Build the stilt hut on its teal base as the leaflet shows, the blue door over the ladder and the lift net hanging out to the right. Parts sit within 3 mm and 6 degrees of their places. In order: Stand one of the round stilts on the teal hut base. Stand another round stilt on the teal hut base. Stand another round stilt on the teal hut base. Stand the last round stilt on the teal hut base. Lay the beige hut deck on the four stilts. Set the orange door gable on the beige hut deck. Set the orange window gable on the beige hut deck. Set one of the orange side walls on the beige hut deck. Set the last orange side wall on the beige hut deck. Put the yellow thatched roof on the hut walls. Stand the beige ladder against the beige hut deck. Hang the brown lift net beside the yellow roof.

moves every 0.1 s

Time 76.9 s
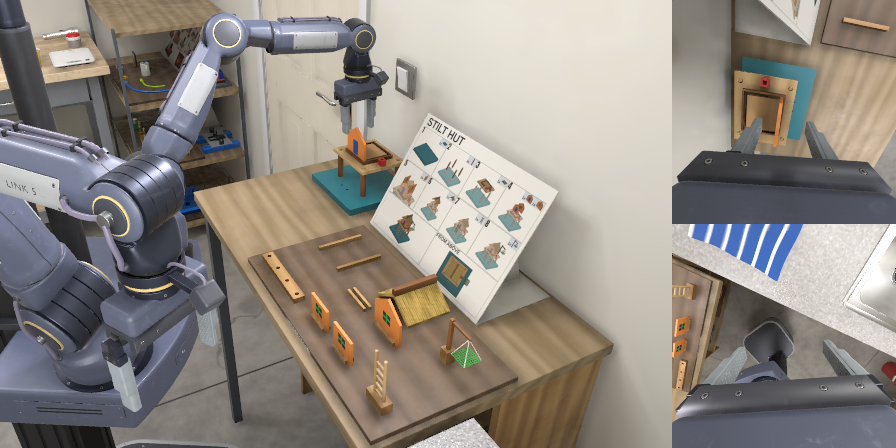C533 R453635379500600500445500417110e382574412 L516662604503600500418502443062e439593581

L504505445498484495538
L503505445498483495500
L504505446498483495500
L504505446498484495500
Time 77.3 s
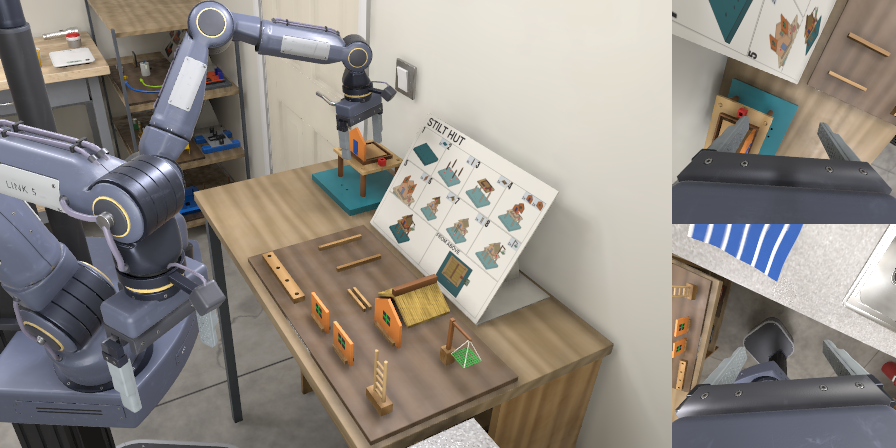C533 R453635379500600500445500417110e382574412 L518664584510599499432506427100e436588576

L504505446498484495500
L504505446498484495500
L504505445498483495500
L503505445498483495500
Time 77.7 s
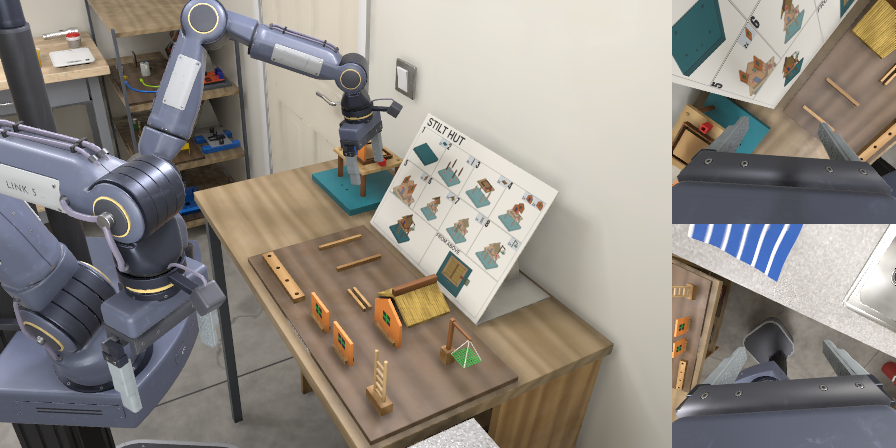C533 R453635379500600500445500417110e382574412 L520667557518598500455509411100e436584568

L503504447498484495500
L504505447498484495500
L504505446498484495500e515501485
L504505447498484495500e517502483
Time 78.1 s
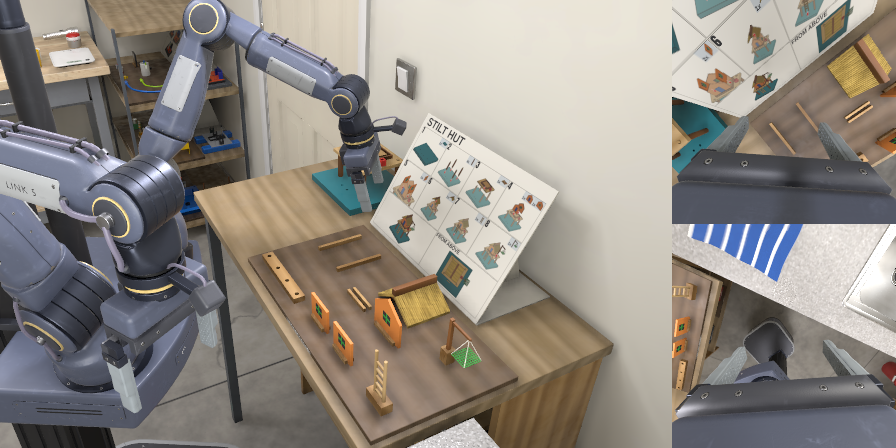C533 R453635379500600500445500417110e382574412 L522669537524597503475509404100e440583563

L504505447498483495500e519502479
L503505447498483495500
L503505447498484495500
L504505446498484495500
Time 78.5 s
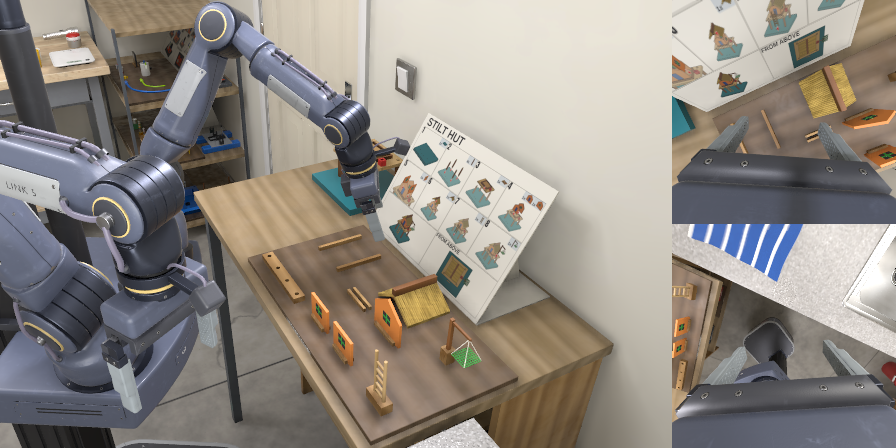C533 R453635379500600500445500417110e382574412 L524671514530595507500507400100e448584553

L504505447498483495500
L503505447498483495500
L503505448498483495500
L503507448499484495500
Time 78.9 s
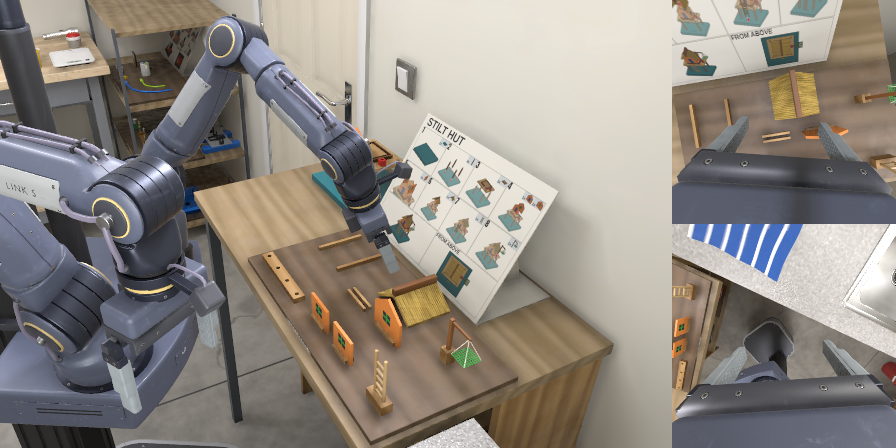C533 R453635379500600500445500417110e382574412 L525674491534593513525504403100e456587535

L503510450499485495500
L502517458498487496500e515517461
L502524471498490497500
L501523485499495498500
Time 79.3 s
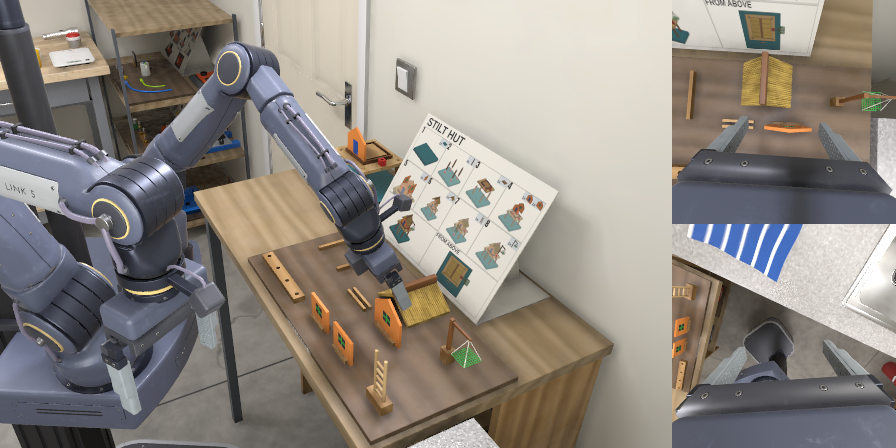C533 R453635379500600500445500417110e382574412 L527681473536592518544501410100e462593518

L499517494
L499508500
hold
hold
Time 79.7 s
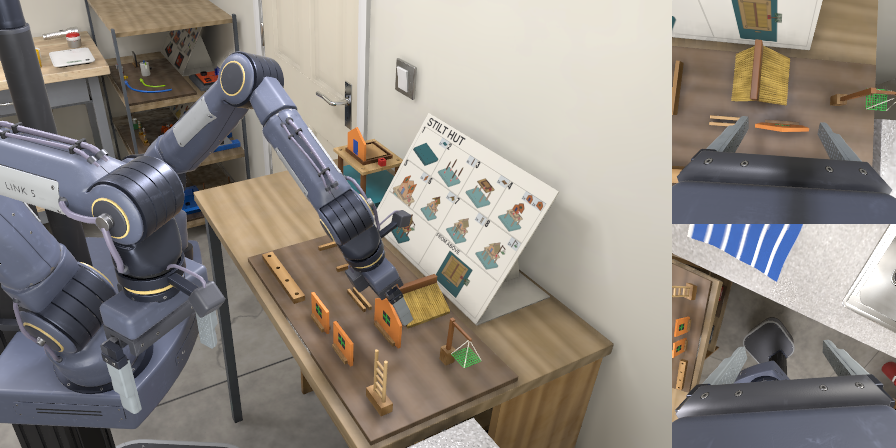C533 R453635379500600500445500417110e382574412 L527686471536591518545500411100e464595516

L499499501
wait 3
L498500503
hold
L499499502
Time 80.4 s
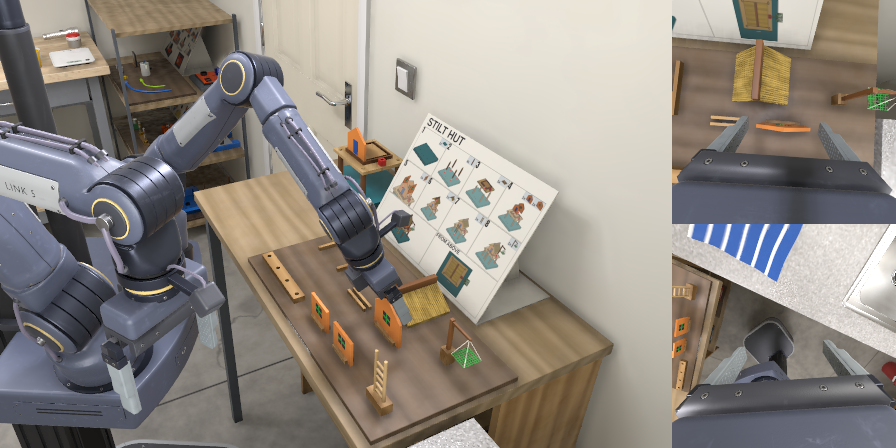C533 R453635379500600500445500417110e382574412 L526686472536591518544500410100e463595516

hold
hold
L499508501
L500517501500499499500
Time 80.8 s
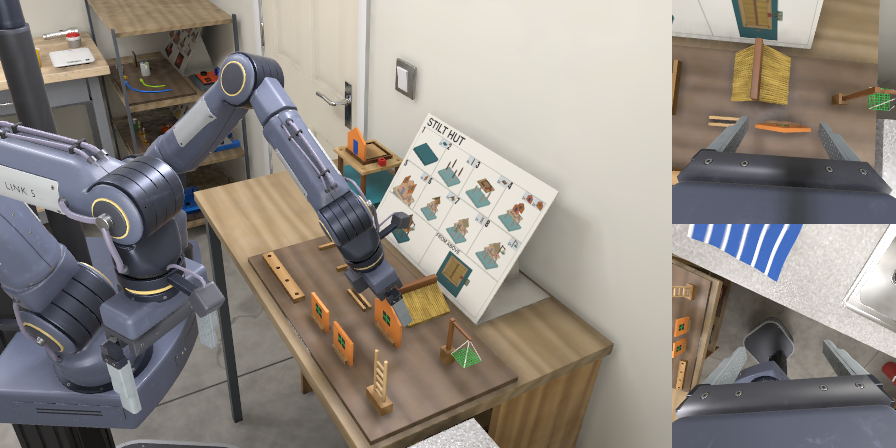C533 R453635379500600500445500417110e382574412 L527689472536591518545500411100e464596516

L499522501
L499520500
L499516501
L499511502
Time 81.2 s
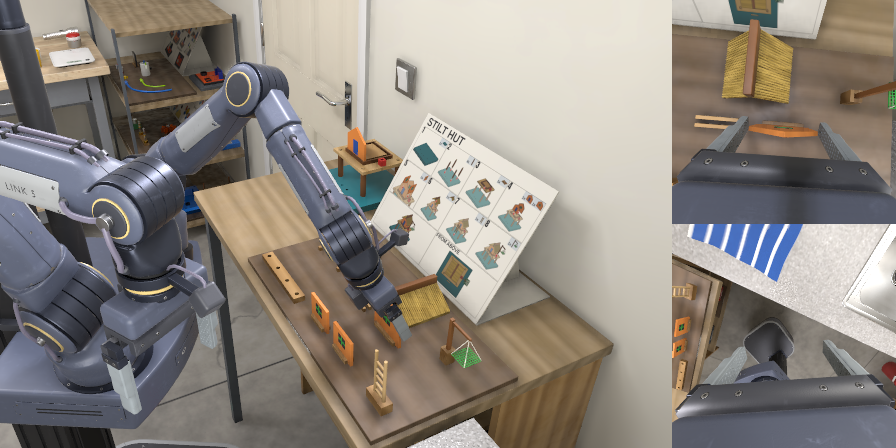C533 R453635379500600500445500417110e382574412 L527697472537591519545500411100e466599513

hold
L499502501
hold
L499499501500500500460
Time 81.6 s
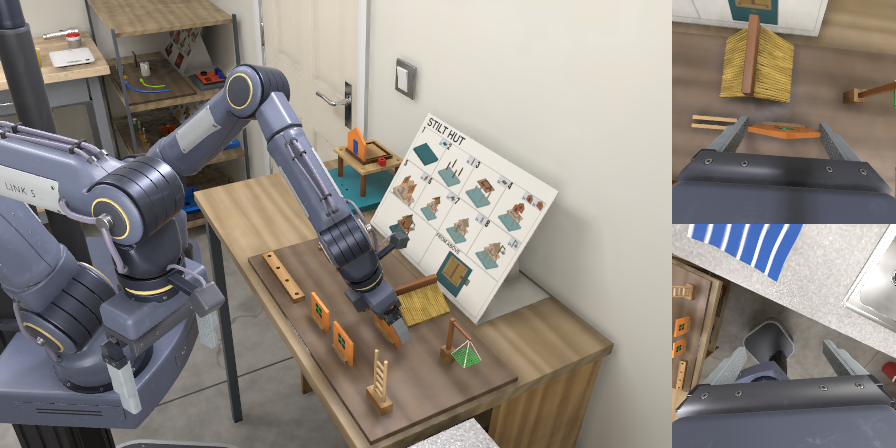C533 R453635379500600500445500417110e382574412 L527698472537591519545500411100e466599512

L499499501500500500460
L499499500500500500460
L499499500499500500460
L499499501499500500490
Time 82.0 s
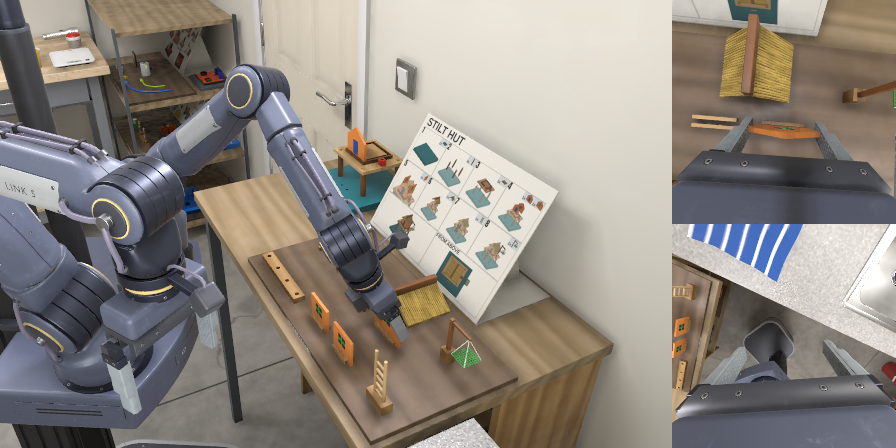C533 R453635379500600500445500417110e382574412 L527698472537591518545500411087e466599512

L499499502500500500490
L499499501500500500490
hold
L499499501
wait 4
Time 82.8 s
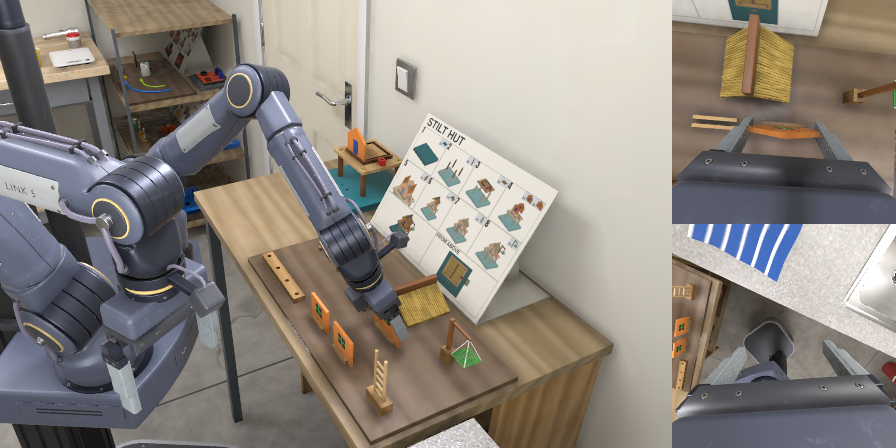C533 R453635379500600500445500417110e382574412 L527698472537591518545500411087e466599512

L499490501
L499480501
L499470503
L499465508e492488515
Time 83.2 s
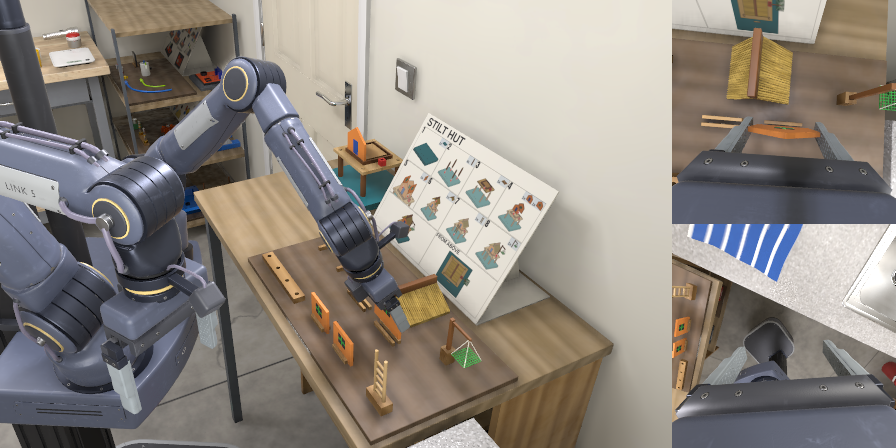C533 R453635379500600500445500417110e382574412 L527690472537591518545500411087e464596515

L500461520
L501462533
L500471545
L500481552
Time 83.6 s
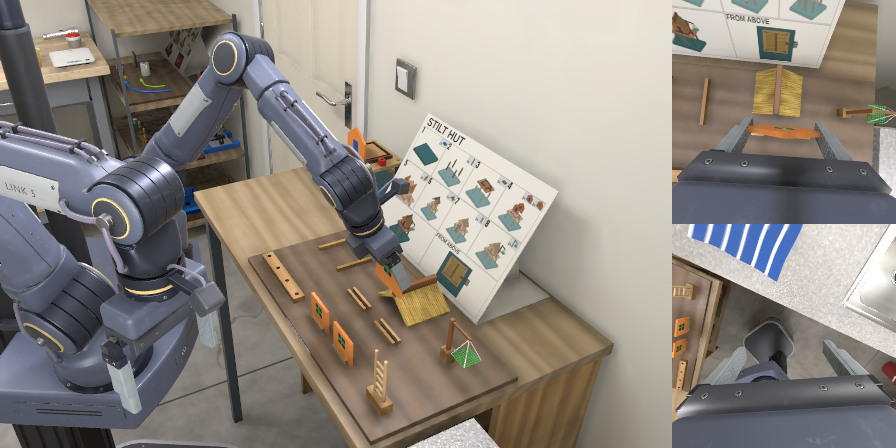C533 R453635379500600500445500417110e382574412 L527676485537591518545499411087e458589527

L501488556
L501491556
L501491557
L501490558
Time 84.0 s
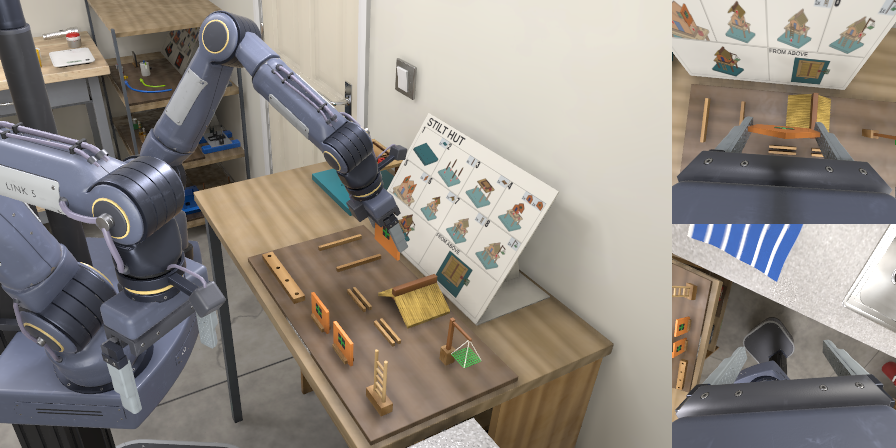C533 R453635379500600500445500417110e382574412 L528671508537591518545500411087e451584542

L501491556
L501491556
L500491556501499501500e485498526
L500491556
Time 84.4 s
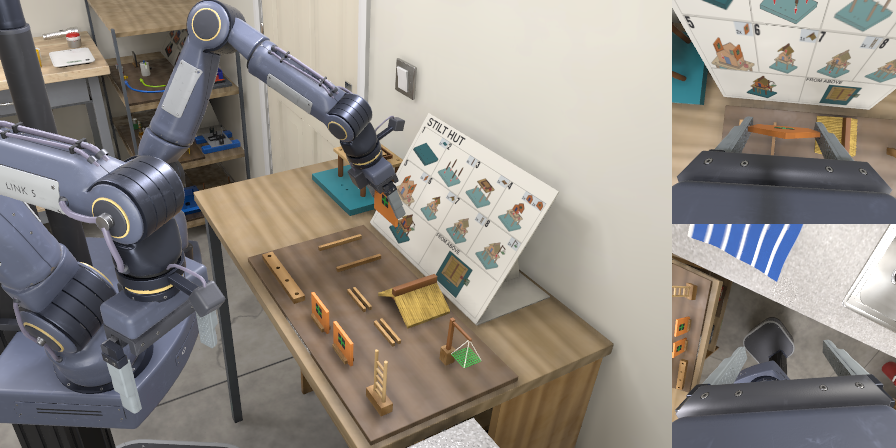C533 R453635379500600500445500417110e382574412 L529667532536591519546500411087e444582553

L501492556500499500500
L501491556
L501491556
L501491557
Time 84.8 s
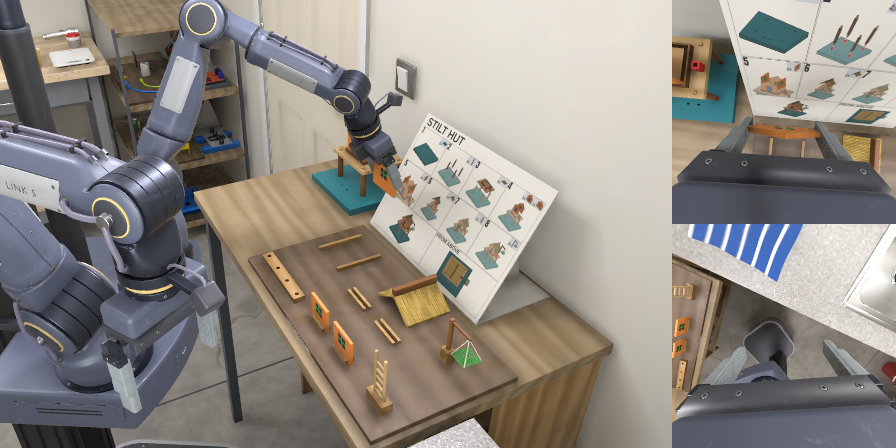C533 R453635379500600500445500417110e382574412 L530664556536591519546500411087e438581561

L501491556
L501491555
L501490557
L500491556
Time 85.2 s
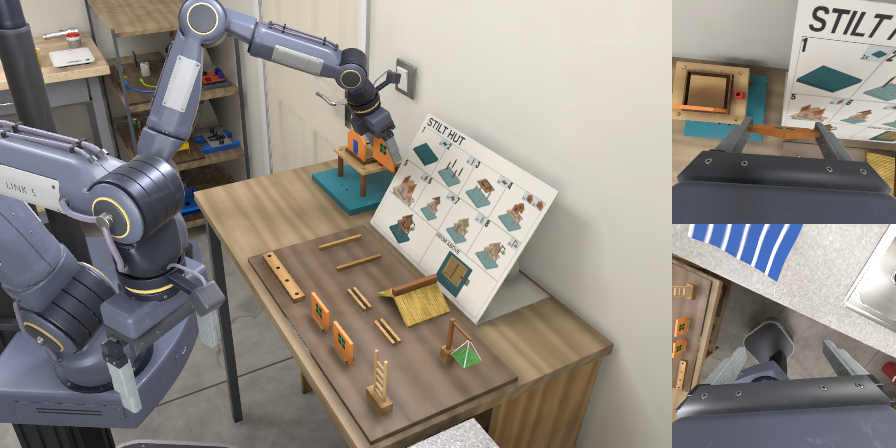C533 R453635379500600500445500417110e382574412 L531661580536591519546500411087e436583566

L500491556
L501491556
L501492555
L501494554
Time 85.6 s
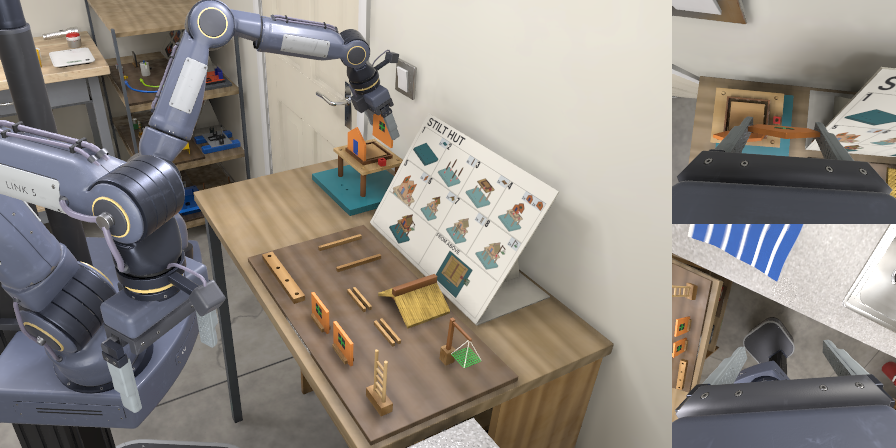C533 R453635379500600500445500417110e382574412 L532657604536592519546500411087e437586572

L500503550
L500513544
L500524530
L500530519
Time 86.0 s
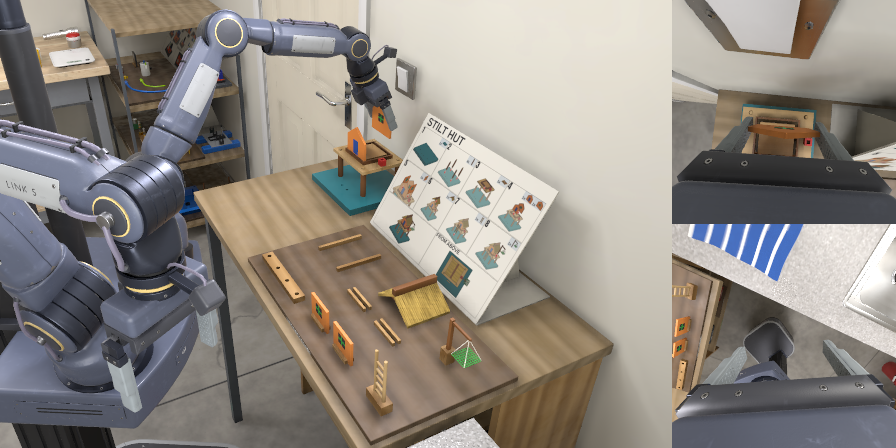C533 R453635379500600500445500417110e382574412 L533663623536592518546500411087e442593579

L499527509e504510510
L498519503
L499508500
L499502499
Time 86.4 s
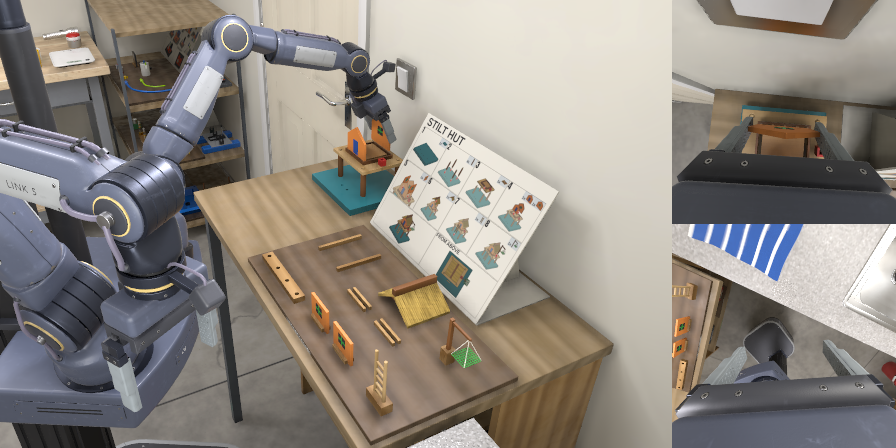C533 R453635379500600500445500417110e382574412 L533671625536591519546500411087e444596582

hold
L499499499
L499499499
hold
L499499498
hold
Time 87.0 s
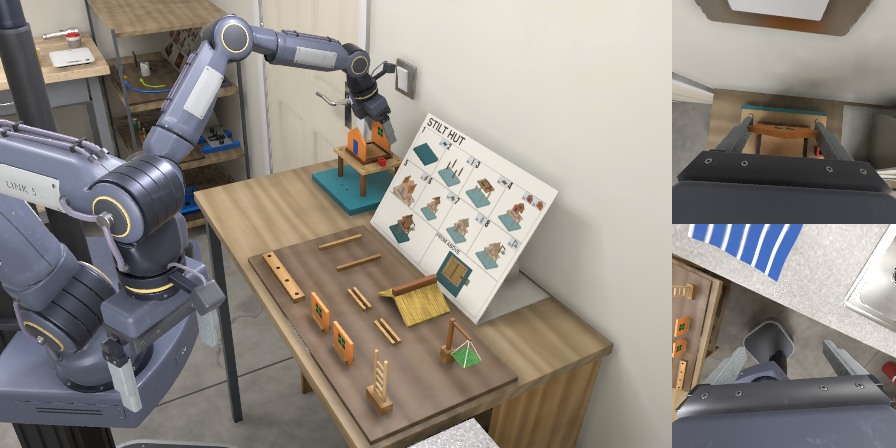C533 R453635379500600500445500417110e382574412 L533672625536591519546500411087e444596582

hold
hold
L499501499
L500504499
L500506499
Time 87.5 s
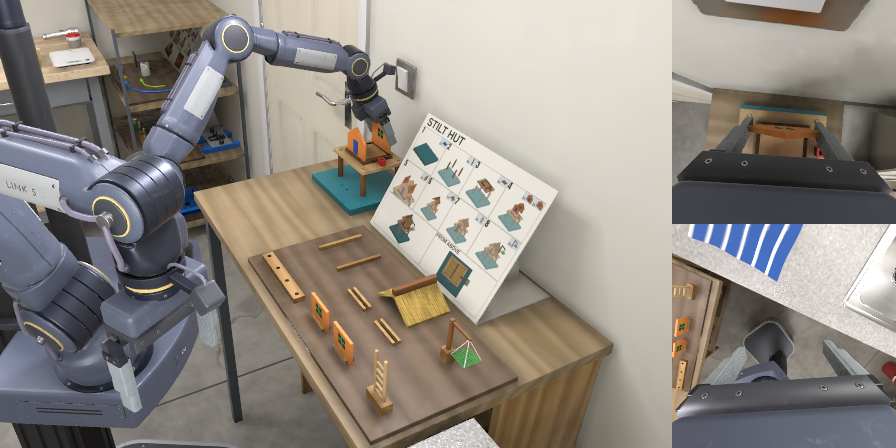C533 R453635379500600500445500417110e382574412 L533673625536591519546500411087e444596582

L499505500
L498504500
L498504500
L499504500
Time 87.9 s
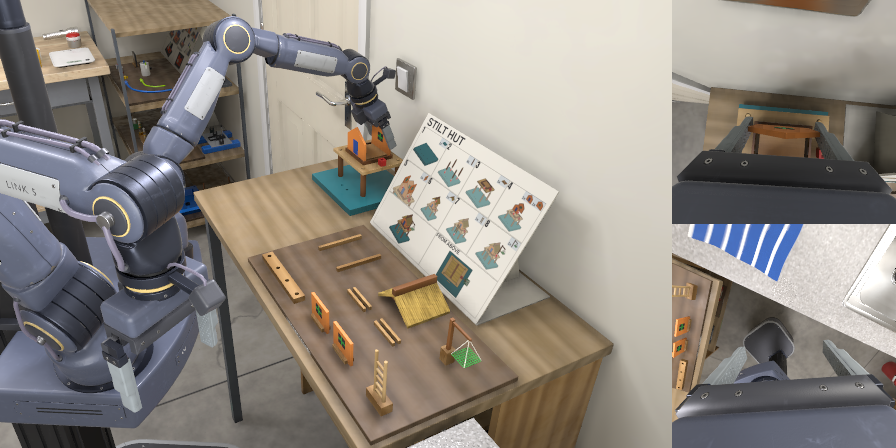C533 R453635379500600500445500417110e382574412 L533675625536591519546500411087e444597582

L499503500
hold
hold
L499500500500500500515
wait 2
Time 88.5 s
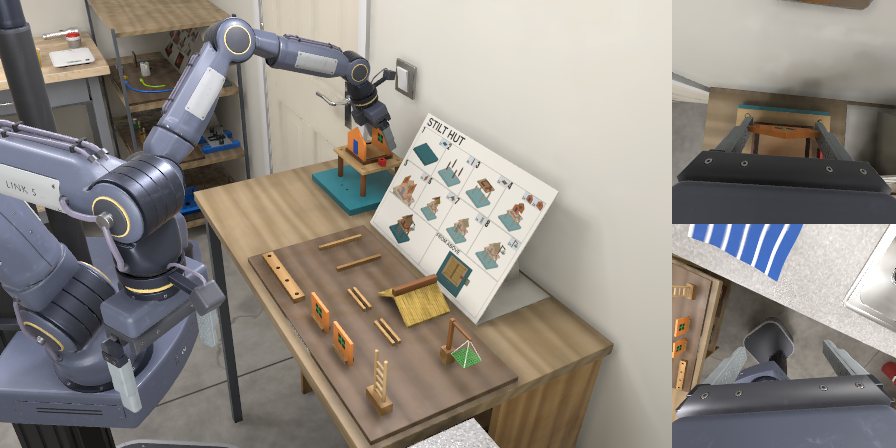C533 R453635379500600500445500417110e382574412 L533676625536591519546500411087e445597582

hold
L499499499
hold
hold
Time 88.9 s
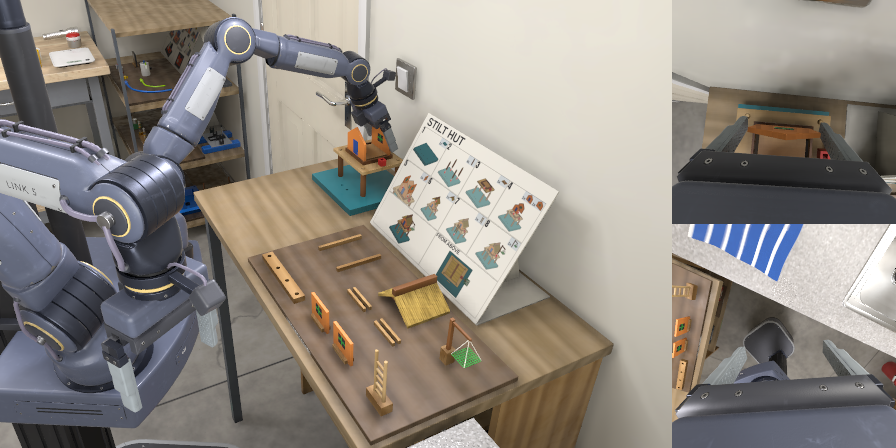C533 R453635379500600500445500417110e382574412 L533676625536591519546500411102e445597582

hold
L499488500
L499476499500500500460
L499465498500500500460
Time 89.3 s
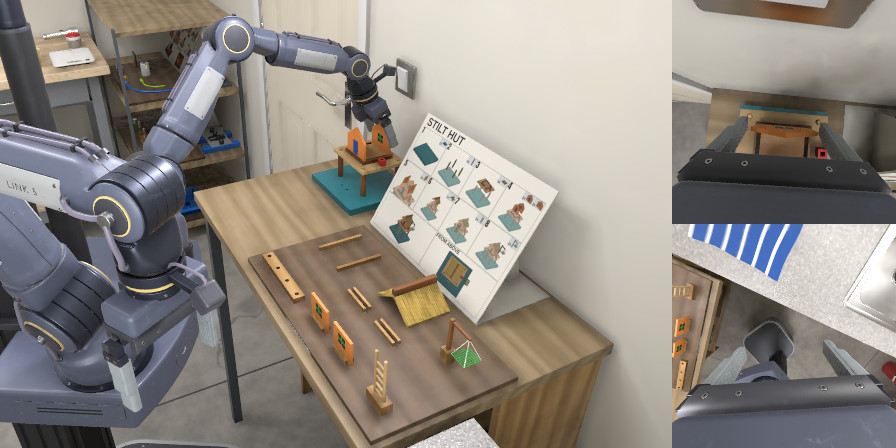C533 R453635379500600500445500417110e382574412 L533672625536591519546500411102e444596581

L498461494500501500460
L494465480500506501500
L490472464501511502460
L488488452501514502460
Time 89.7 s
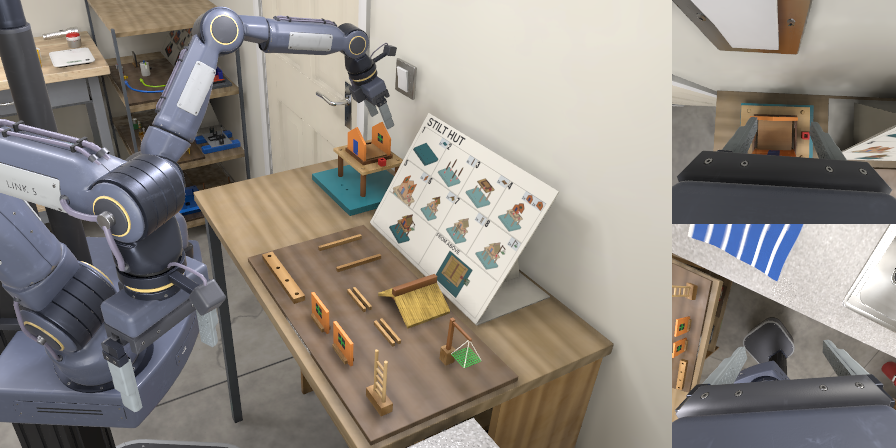C533 R453635379500600500445500417110e382574412 L531658617536592516539501408068e439590577

L487503447501516502464
L486511446500517502500
L486512447500517503500
L486511447500516503500
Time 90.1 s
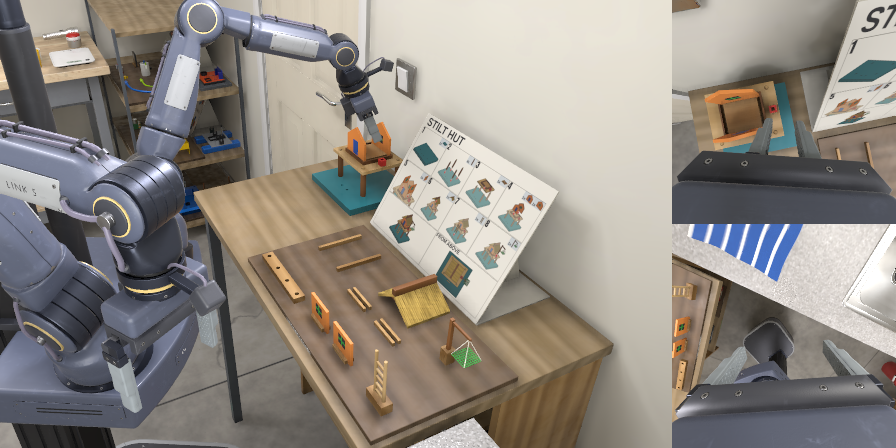C533 R453635379500600500445500417110e382574412 L525661595536593509516503401032e431584573

L485512446500516502500
L485511446500517502500
L485511446501517502500
L486512447501516503500
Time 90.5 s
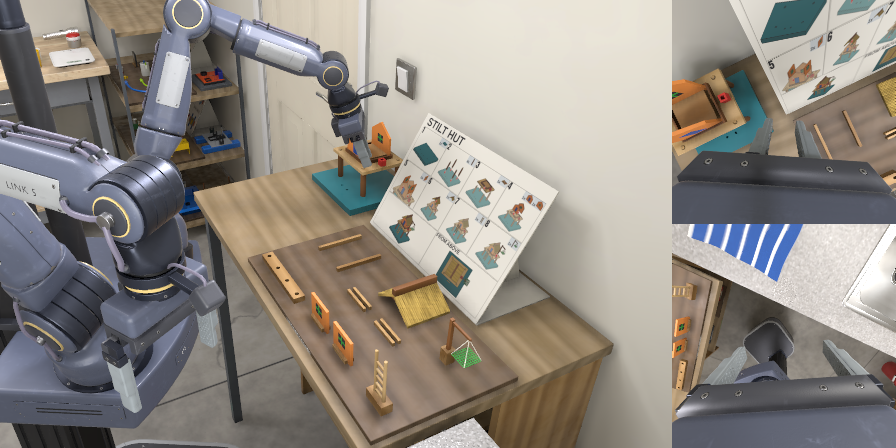C533 R453635379500600500445500417110e382574412 L519666571534594501491505401032e427581569

L486512447500516503500
L485511447500516503500
L485511447500516502500
L486511447500517502500e507502499
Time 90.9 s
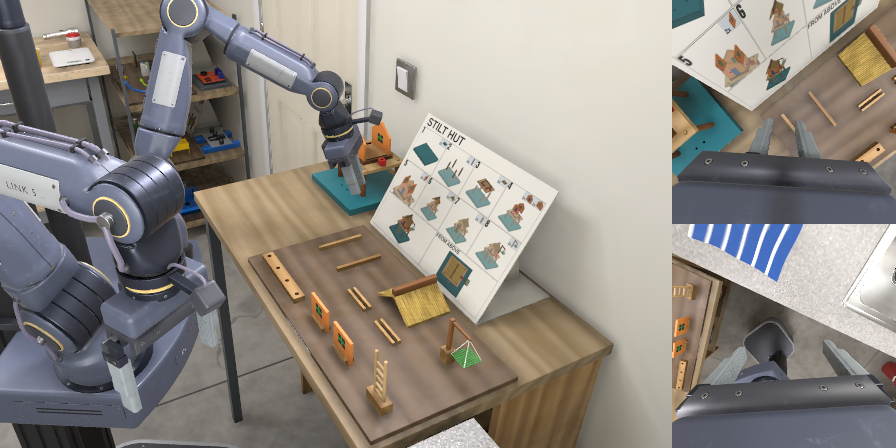C533 R453635379500600500445500417110e382574412 L513671549530595495468505405032e427580567

L485512446500517502500e511503499
L485512448500516502500e514503497
L485512448500516502500
L485511447501516503500
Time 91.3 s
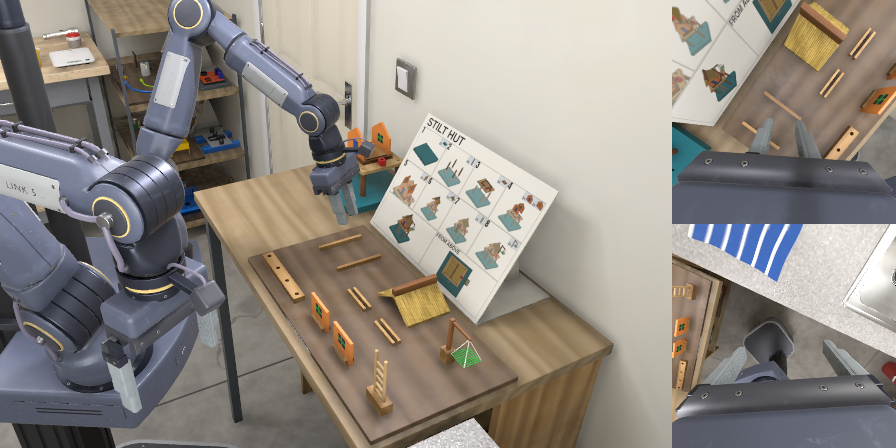C533 R453635379500600500445500417110e382574412 L507677526525596488445504416032e433581566

L485511448501516503500
L485512447500517502500
L485512447500517502500
L485511448500516502500
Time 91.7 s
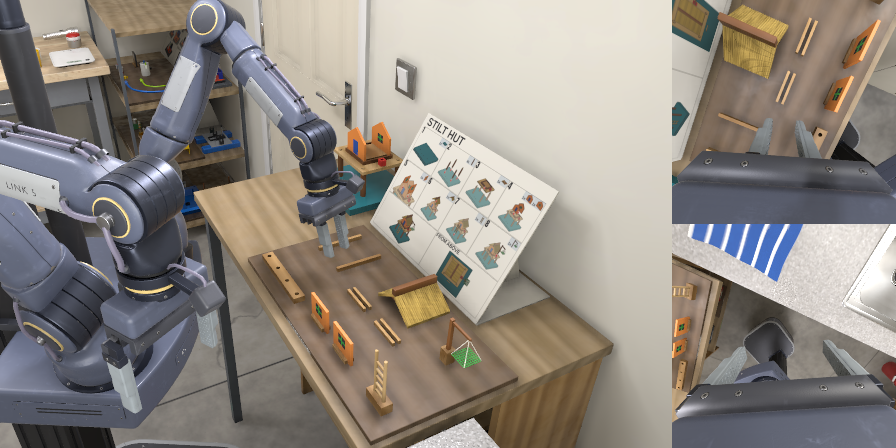C533 R453635379500600500445500417110e382574412 L501682503518597484426503432032e444584560

L485511448500516502500
L485510452500515502500
L487509459500513502500
L491506471500509501500
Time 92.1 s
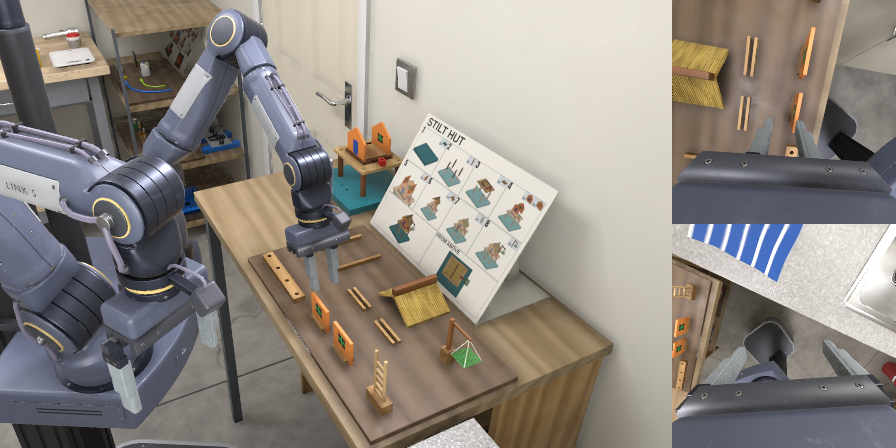C533 R453635379500600500445500417110e382574412 L495687483511598482414501450032e455588551

L494504481500506501500e512508491
L497501491500503500500e507505497
hold
hold
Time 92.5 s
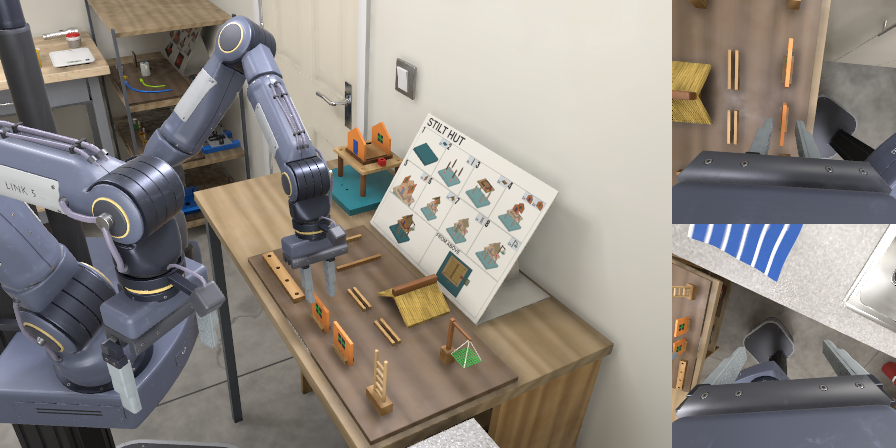C533 R453635379500600500445500417110e382574412 L494688477510598482411500455032e458590548

hold
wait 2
L499500502
L499500503
hold
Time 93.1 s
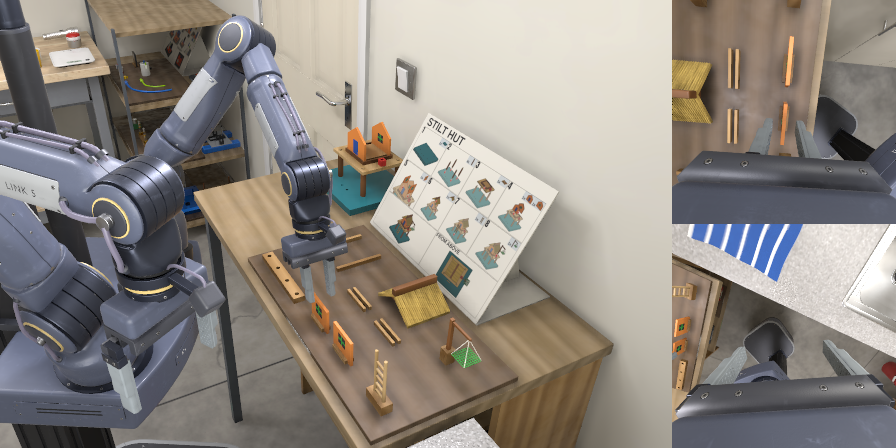C533 R453635379500600500445500417110e382574412 L494688478510598482411500455032e458589548

L499499501
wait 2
L498507500
L498515501
L499519501
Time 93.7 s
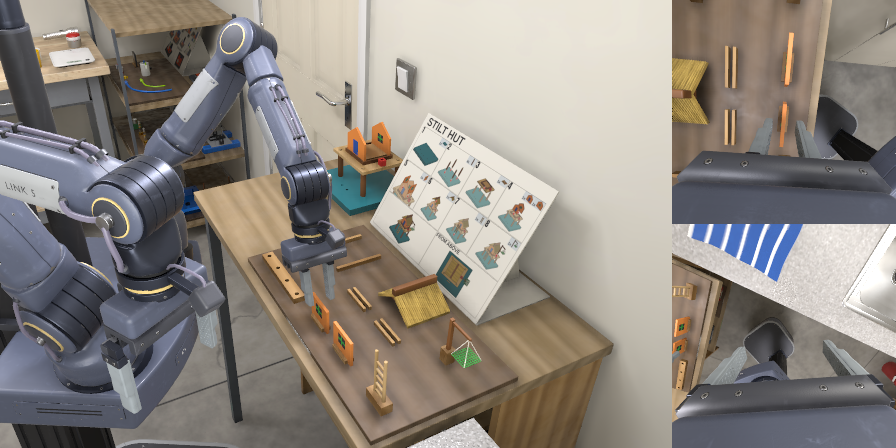C533 R453635379500600500445500417110e382574412 L494691478510598482411500455032e459590548

L499517501
L499514501
L499510500
L499505500
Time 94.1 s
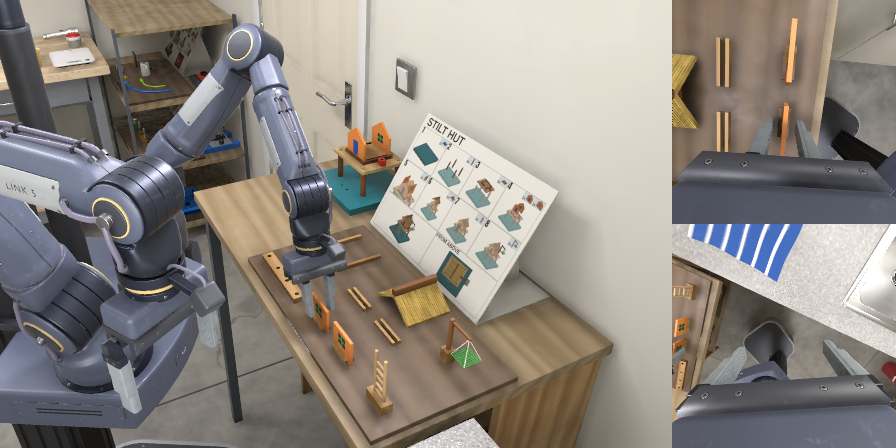C533 R453635379500600500445500417110e382574412 L494698478510598482411500455032e462593545

hold
hold
L499499501500500500468
hold
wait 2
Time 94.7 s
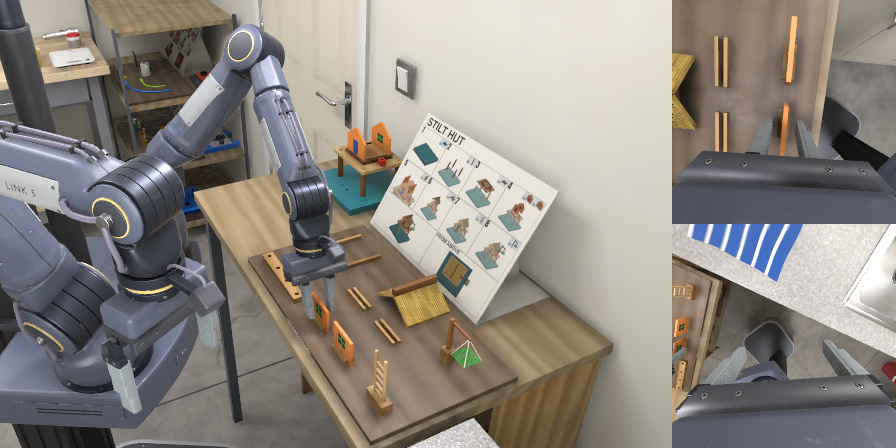C533 R453635379500600500445500417110e382574412 L494698478510598482411500455027e462593545

hold
hold
hold
hold
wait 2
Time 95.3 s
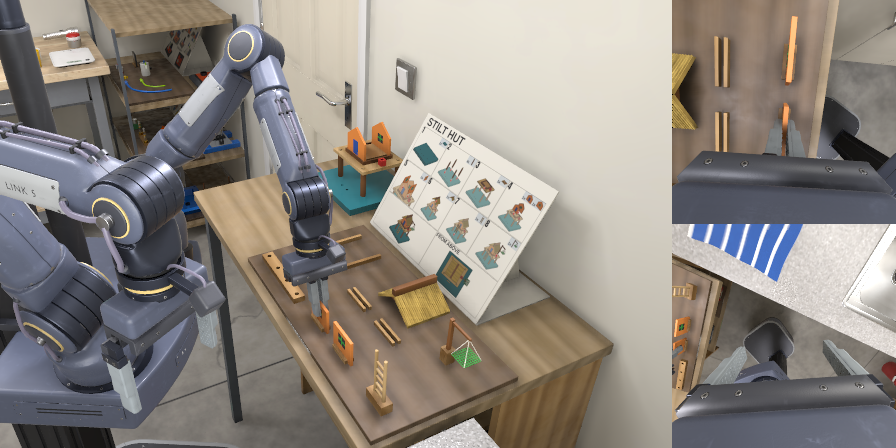C533 R453635379500600500445500417110e382574412 L494698478510598482411500455005e462593545

L499491501
L499481501
L499472503500499500500
L499468507500498500500
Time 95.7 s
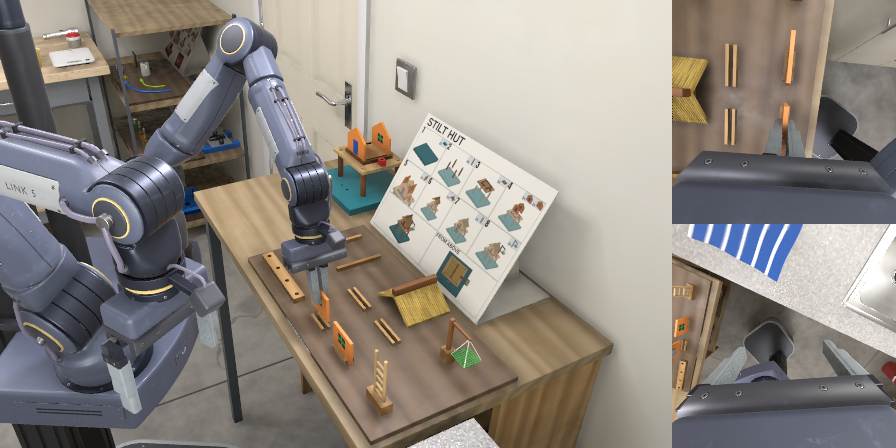C533 R453635379500600500445500417110e382574412 L494689479510598482411500454005e459590548

L500467521500493500500
L501468536500489500500
L501476547500485500500
L501483553500484500500
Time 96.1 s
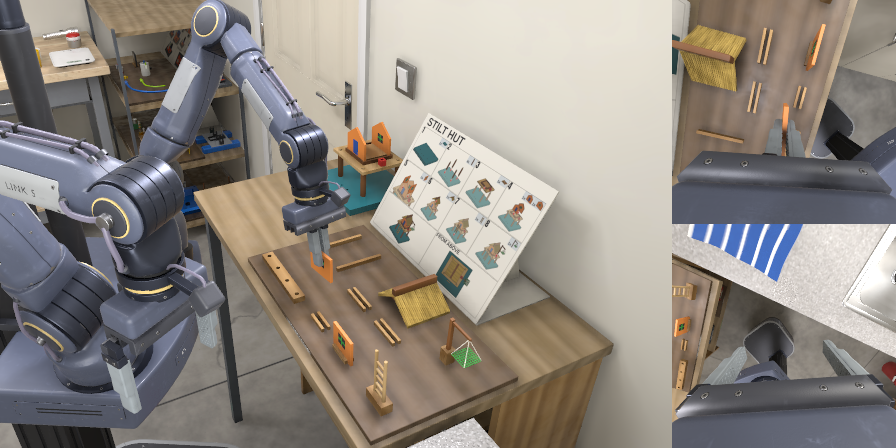C533 R453635379500600500445500417110e382574412 L495678495513598484421501439005e445583557

L502486554500483501500
L503487553500483501500
L504487554500483500500
L504487554500483500500
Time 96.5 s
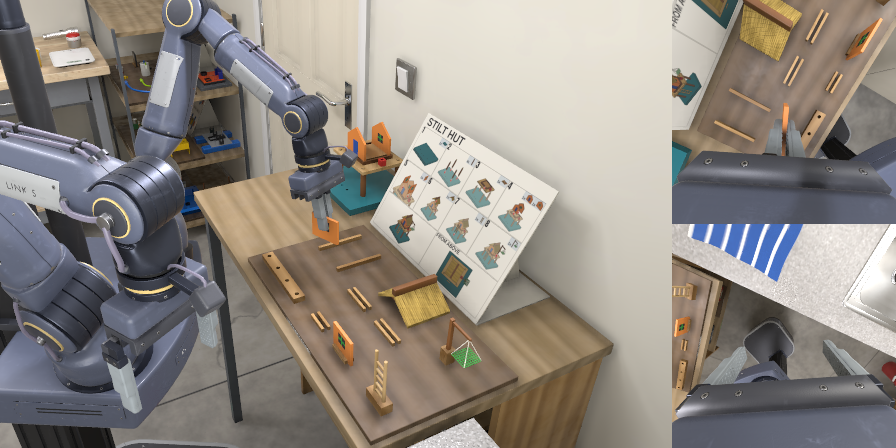C533 R453635379500600500445500417110e382574412 L497672518517598487438500421005e430579563

L505487554501484500500
L506487554501484500500
L506487554500484500500
L506487554500483500500
